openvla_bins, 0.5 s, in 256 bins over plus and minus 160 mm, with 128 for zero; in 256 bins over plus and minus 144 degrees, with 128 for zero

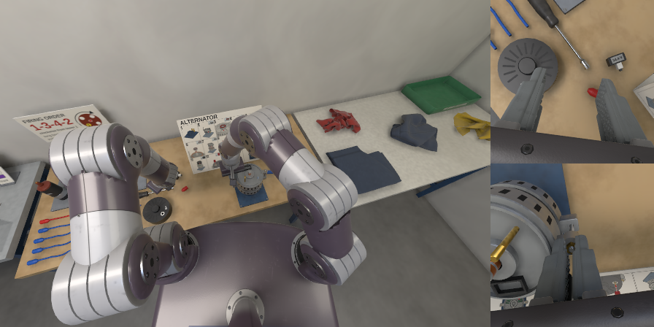R -55 63 822, -1 52 86, -96 25 -16, 9. L -344 78 730, -48 21 86, 51 -72 46, 52. Base. Head 0 58. Camera 882, 0 -53 -85

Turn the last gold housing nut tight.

128 128 128 128 157 175 0 128 128 128 128 128 128 142 128 128 128 128 128
